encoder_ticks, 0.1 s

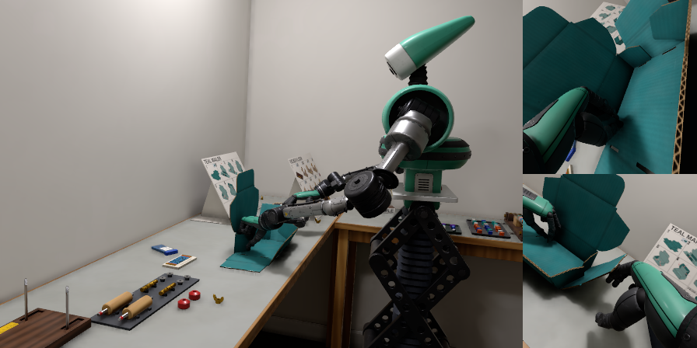R joints -4 56 -34 120 1 -29 60, 410 -159 872, 27 27 -92, 93 19 33, 57, tips 15 11 125, 24 83 125, 6 83 125, -10 40 66, -21 39 60. L joints 29 43 -58 88 55 -13 -23, 521 112 829, 42 -14 -90, -55 75 -37, 0, tips 14 -40 123, 24 -53 125, 5 -52 124, -10 -45 57, -22 -42 51. Torso joints 354. Base. Camera 128 1681 1292, 22 -97 -14, -97 -23 5
2004,2686,1661,3413,2065,1718,2736,57,15,11,125,24,83,125,6,83,125,-10,40,66,-21,39,60,2381,2537,1391,3050,2675,1900,1781,0,14,-40,123,24,-53,125,5,-52,124,-10,-45,57,-22,-42,51,354,0,0,2048

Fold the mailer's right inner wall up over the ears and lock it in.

1940,2570,1686,3438,1875,1665,2773,57,15,10,125,24,82,125,6,84,125,-9,40,66,-21,39,60,2392,2526,1354,3019,2708,1916,1761,0,17,-55,117,22,-44,122,5,-48,121,-10,-44,56,-22,-42,51,355,0,0,2048
